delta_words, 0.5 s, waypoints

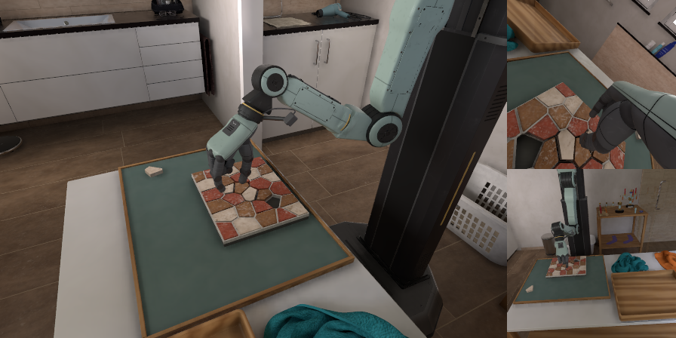R -57 475 627, -1 100 0, -83 -1 -56, 24, tips 19 26 149, 20 86 150, 8 52 89, -13 49 79. Base. Camera 554, 0 57 82, 100 1 0

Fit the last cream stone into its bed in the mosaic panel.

R left 170 down 4 away 91 ccw 17 close 1t500500500i500499500m500500500r500500500 B500500500
